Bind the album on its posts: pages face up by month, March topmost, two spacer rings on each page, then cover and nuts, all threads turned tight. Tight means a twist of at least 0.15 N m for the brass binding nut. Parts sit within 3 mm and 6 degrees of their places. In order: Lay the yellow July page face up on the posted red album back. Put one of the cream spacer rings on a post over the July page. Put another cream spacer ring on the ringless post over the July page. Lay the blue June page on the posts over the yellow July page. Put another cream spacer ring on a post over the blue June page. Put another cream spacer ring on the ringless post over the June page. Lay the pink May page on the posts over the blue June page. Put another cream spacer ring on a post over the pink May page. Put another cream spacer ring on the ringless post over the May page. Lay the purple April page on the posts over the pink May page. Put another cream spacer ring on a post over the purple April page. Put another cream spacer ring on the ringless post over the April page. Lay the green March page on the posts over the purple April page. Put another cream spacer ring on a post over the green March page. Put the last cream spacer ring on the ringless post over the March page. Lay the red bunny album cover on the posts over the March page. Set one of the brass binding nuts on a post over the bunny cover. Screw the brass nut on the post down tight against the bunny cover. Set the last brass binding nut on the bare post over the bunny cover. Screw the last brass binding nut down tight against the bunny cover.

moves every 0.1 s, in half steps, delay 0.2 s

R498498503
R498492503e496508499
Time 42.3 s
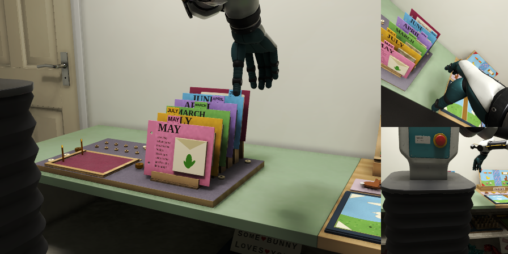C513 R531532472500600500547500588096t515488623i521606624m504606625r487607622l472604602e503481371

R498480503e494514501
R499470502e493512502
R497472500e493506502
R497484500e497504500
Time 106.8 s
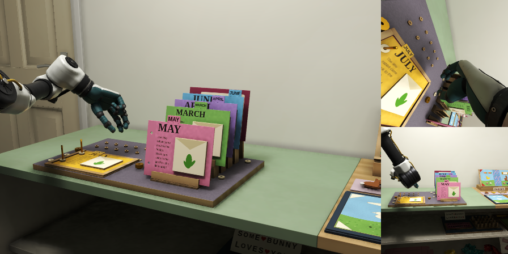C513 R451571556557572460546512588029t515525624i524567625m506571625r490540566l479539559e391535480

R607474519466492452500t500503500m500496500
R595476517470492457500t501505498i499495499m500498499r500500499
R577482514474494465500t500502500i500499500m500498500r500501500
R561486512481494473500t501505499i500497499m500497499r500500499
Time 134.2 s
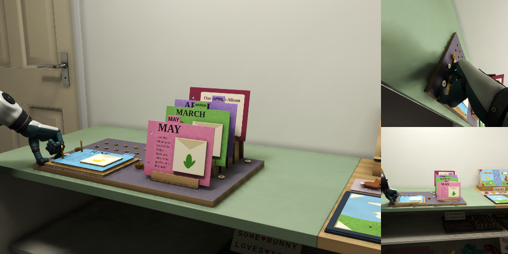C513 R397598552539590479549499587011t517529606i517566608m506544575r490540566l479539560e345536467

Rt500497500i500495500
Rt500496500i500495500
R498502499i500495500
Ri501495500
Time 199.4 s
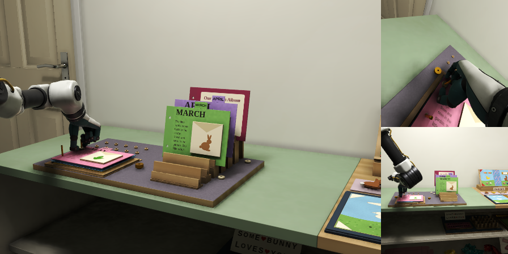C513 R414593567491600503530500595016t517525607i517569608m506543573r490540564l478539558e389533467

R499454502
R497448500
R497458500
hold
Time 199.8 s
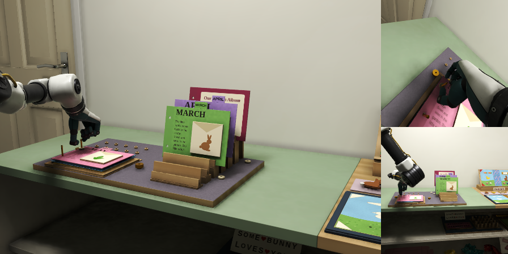C513 R414586567492600503530500595016t517525606i517569608m506543574r490540566l479539560e393529465

hold
hold
hold
B499495500
B497486500
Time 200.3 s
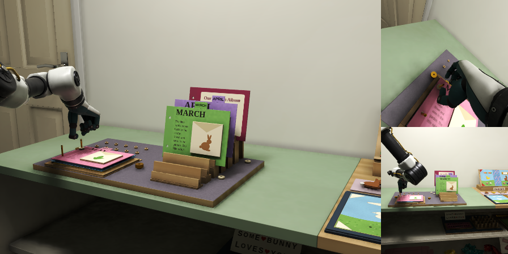C513 R414584567491600503530500595016t517525606i517569608m506543574r490540566l479539560e395528464

B495476500
B494469500
R504498498 B494464500
B493464500
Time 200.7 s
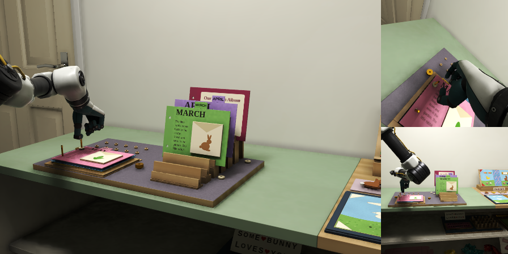C513 R422584564492600503530500595016t517525606i517569608m506543574r490540566l479539560e403528461

B493467500
B495473500
B497482500
B498492500
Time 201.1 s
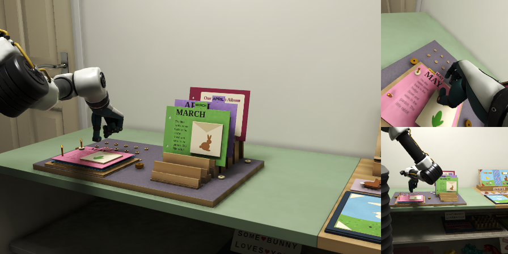C513 R437584558491600503530500596016t517525606i517569608m506543574r490540566l479539560e416528456

hold
hold
hold
hold
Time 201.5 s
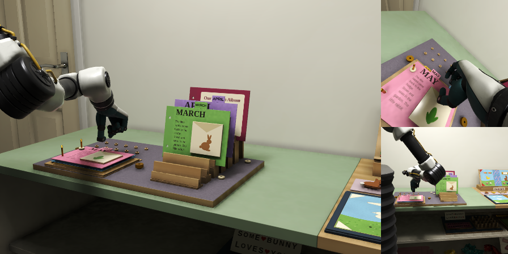C513 R436583558492600503530500596016t517525606i517569608m506543574r490540566l479539560e418528455

hold
hold
hold
hold
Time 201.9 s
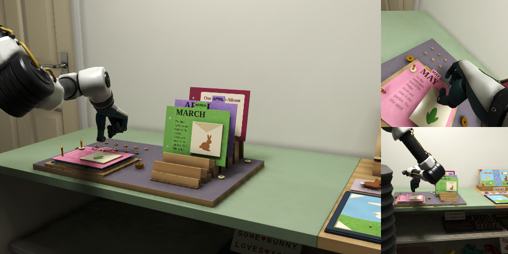C513 R437584558491600503530500595016t517525606i517569608m506543574r490540566l479539560e418528455

R512500504498500496500
R533502510497500490500
R567506518495500481500
R592510525492500474500
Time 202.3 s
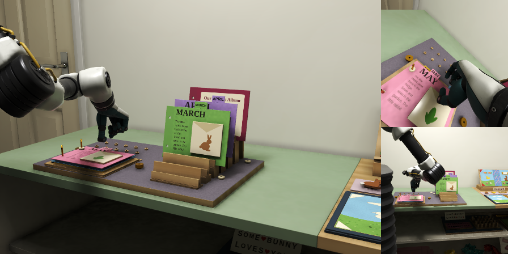C513 R440584558494600502530500596016t517525606i517569608m506543574r490540566l479539560e418528456

R608514530490500467500
R614514529488500466500
R614514529490500464500
R614514529491500466500
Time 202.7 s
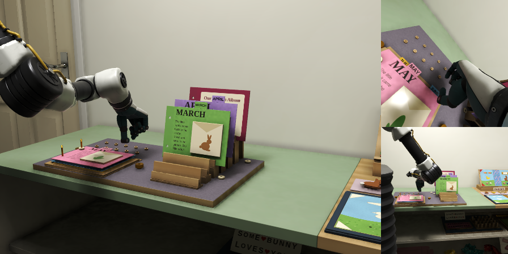C513 R460587563513599496529500596016t517525606i517569608m506543574r490540566l479539560e419530467

R603514526492500468500
R590512524492500471500
R574508519493500477500
R559506515495500481500
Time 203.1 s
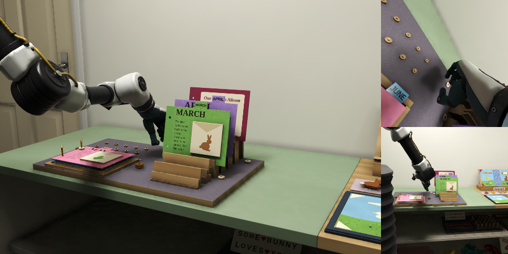C513 R482590568532594490529500596016t517525606i517569608m506543574r490540566l479539560e419532482

R540502510497500485500
R524500505
R509498502499500494500
hold
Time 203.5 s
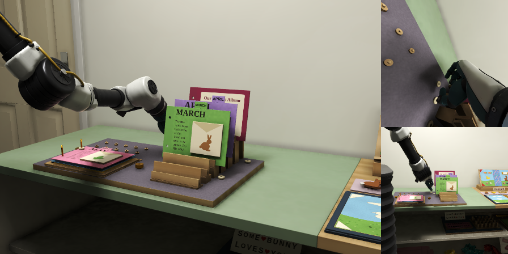C513 R491591570541590487529500596016t517525606i517569608m506543574r490540566l479539560e418531490

hold
hold
hold
hold
R498496499
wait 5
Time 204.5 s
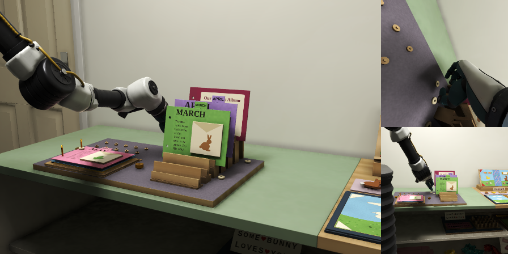C513 R492591570542590487529500596016t517525606i517569608m506543574r490540566l479539560e418531490

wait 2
R501506498
R504516498
R506528499
R507530500502500501500
R504524501
R501514498
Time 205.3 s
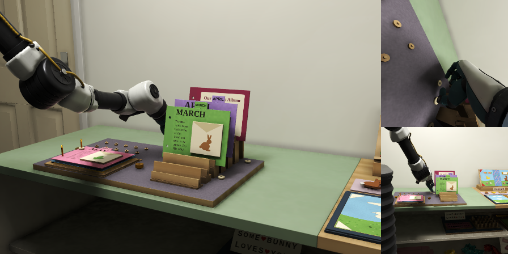C513 R493596570542590487529500596016t517525606i517569608m506543574r490540566l479539560e417531494

R497504500
hold
hold
Rt501505500i501495500
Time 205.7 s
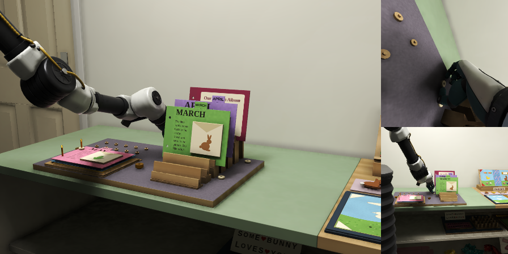C513 R494598570542590488529500596016t517525606i517569608m506543574r490540566l479539560e417531495

hold
hold
Rt500502500i500495500
Ri500495500
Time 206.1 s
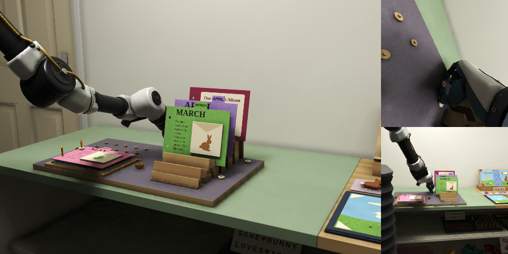C513 R494598570542590488529499596011t518529607i518566608m506543574r490540566l479539560e417531495

Rt500501500
Rt500502500i501495500
R498500496t500503500i501495500
Rt500504500i501495500
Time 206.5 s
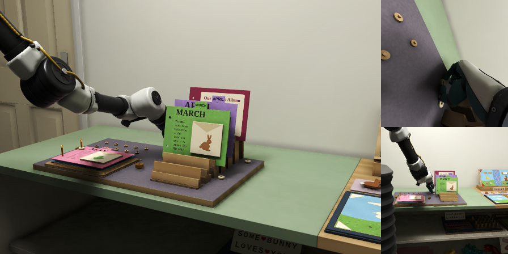C513 R494598570542590488529499596007t518531607i518562608m507543574r490540566l479539560e417531495

Ri500495500
Rt500499499i500499499
Rt500500498i500498498m500500498r500501498l500501498
Rm500500497r500500497l500500498
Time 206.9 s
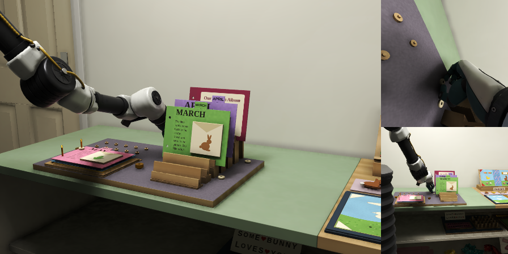C513 R494598570542590488529499596004t517533606i518559608m507543574r490540566l479539560e417531495

Rt500502499m500500497l500500497
Ri500498500m500500497r500500497l500500498
Rm500500497l500501498
hold
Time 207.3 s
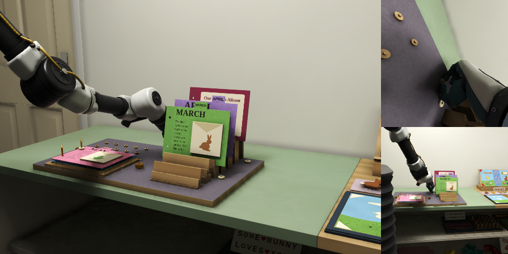C513 R494598570542590488529500596003t517533605i518559607m507543571r490540563l479539557e417531495

Rr500501499l500501499
R498496499m500500499
R498494499
R497488500
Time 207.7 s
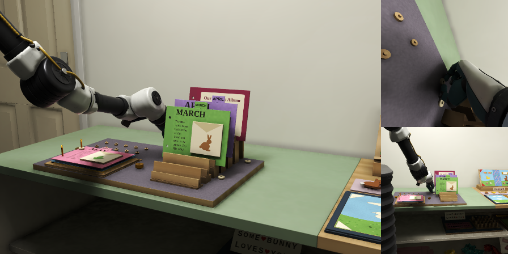C513 R494598570542590488529500596002t517534605i518558607m507543569r490541561l478540555e417531495

R498478503
R498468509i500498500
R497460513t500501500i500498500
R499466512t500504501i500497501m499500506r500499505l501499504
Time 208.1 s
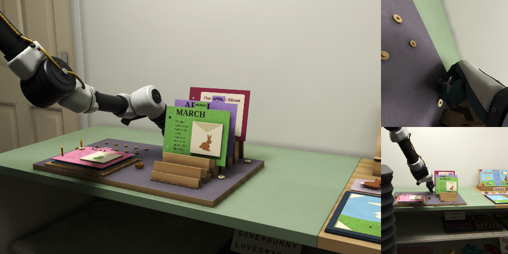C513 R494595571541590487529500596001t517534605i519556607m507543568r490541561l478540555e418531494

R500478507i500496501
Rt500504501i500496500
Rm500501502
Rt500503500
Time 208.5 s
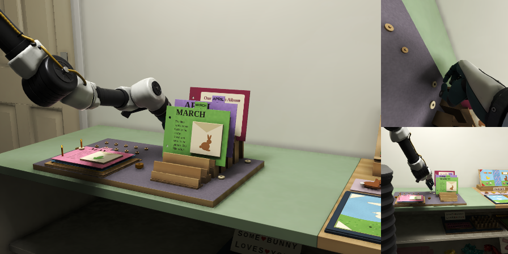C513 R494592572542590487529500596000t517538606i519553608m506543574r490540566l479539559e418530494

Rt500504500i500498500
Rt500500499i500499500
Rt500500499i500498499m500500499r500500499
Rt500497500i500501499
Rt500492501i499509500m500501500r499500500
Rt500489501i498515500m500500501
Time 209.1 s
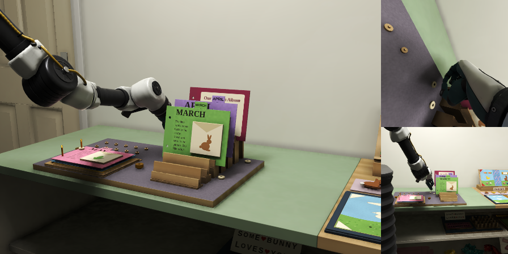C513 R494592572542590487529500596000t517539606i519552608m506543574r490540566l479539559e418530494

Rt500489500i498514500r500500501
Rt500492500
hold
Rt500498500
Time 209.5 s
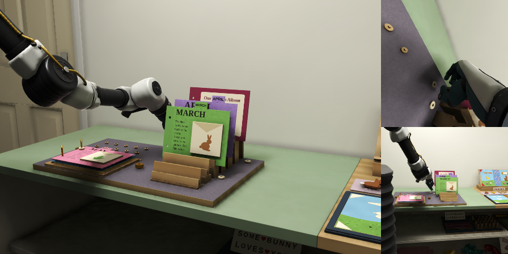C513 R494592572542590487529500596012t517528607i517567608m506544574r490540566l479539559e418530494

hold
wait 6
R480494493
R467492487
R470492487
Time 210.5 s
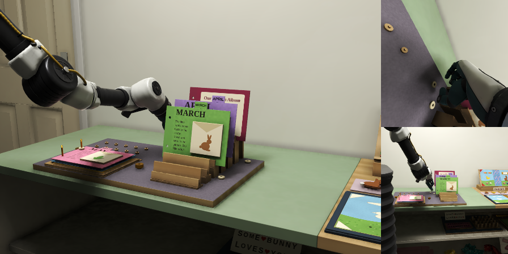C513 R494592572542590487529500596016t517525607i517568608m506543574r490540566l479539559e418530494

hold
hold
R500498500
hold
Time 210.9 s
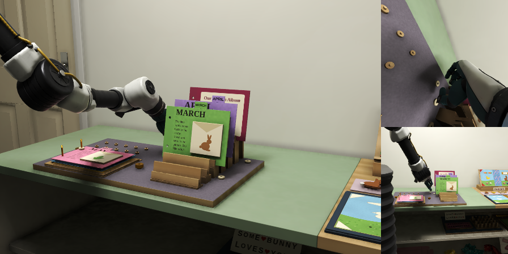C513 R489591570542590488529500596016t517525607i517568608m506543574r490540566l479539559e417532490

hold
hold
hold
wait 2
R502506501
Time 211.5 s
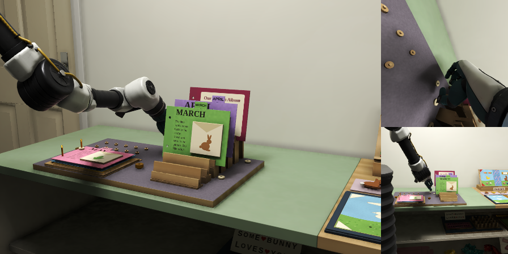C513 R490591570542590487529500596016t517525607i517568608m506543574r490540566l479539559e417532490

R504516501498500499500
R507528500
R507532500
R504526501
R500514500501502498500
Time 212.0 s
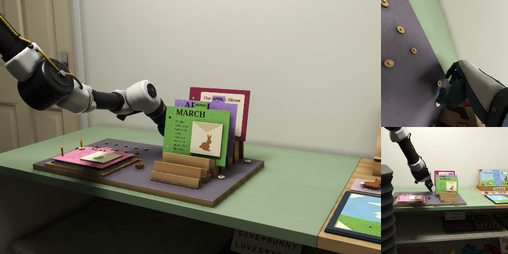C513 R491595571542590487530500596016t517525607i517568608m506543574r490540566l479539559e416532494

R498504499
hold
hold
Rt501505500i501495500
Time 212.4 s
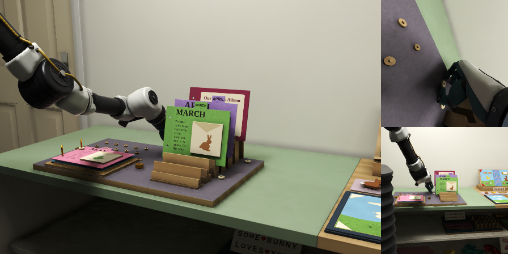C513 R492598571542590487530500595016t517525607i517568608m506543574r490540566l479539559e416532495

hold
hold
Ri500495500
Ri500495500
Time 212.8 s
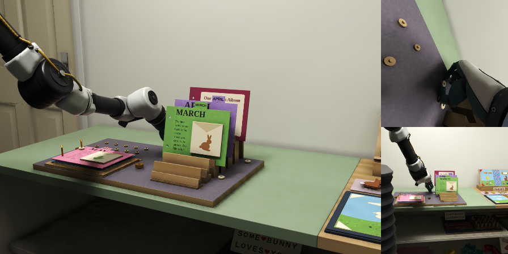C513 R492598571542590487530499595011t518529607i518565608m506543574r490540566l479539559e416532495

Rt500502500
Rt500503500i501495500
Rt500504500i501495500
Ri501495500
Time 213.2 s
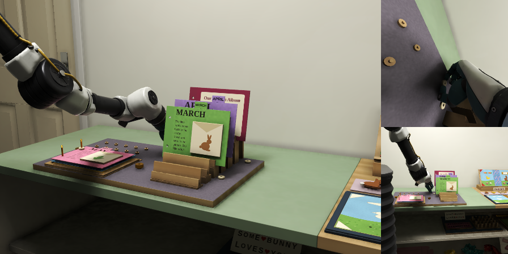C513 R492598571542590487530499595007t518531607i518562608m506543574r490540566l479539559e416532495

Rt500500499i500499499
Rt500501498i500498498m500500498r500500498l500500499
Rm500500497r500500497l500500498
Rt500502499i500496499m500500497l500500497
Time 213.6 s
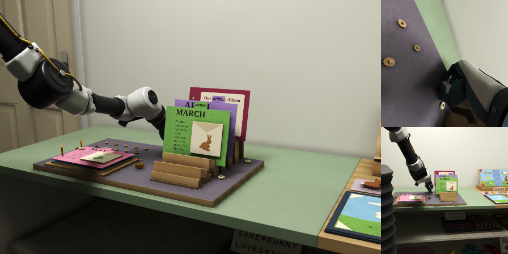C513 R492598571542590487530499595005t518532607i518560608m506543574r490540566l479539559e416532495

Rm500500497r500500497
Rm500500497l500501498
Rr500501498
hold
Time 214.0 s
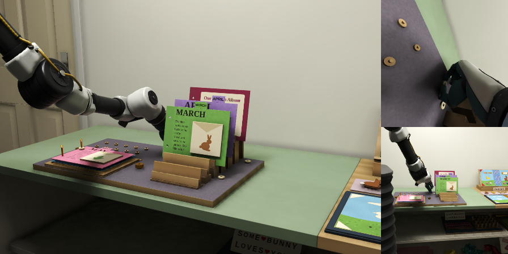C513 R492598571542590487530499595005t518532606i518560608m506543570r490540563l479539556e416532495

R498496496
R498488496
R500478497
R500466500
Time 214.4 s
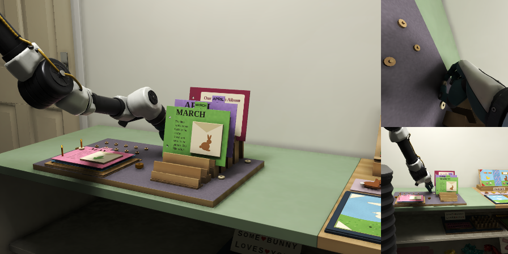C513 R491598571542590487530500595005t518532607i518560608m506543569r490541561l479540555e416532495

R497458500
R496464499
hold
hold
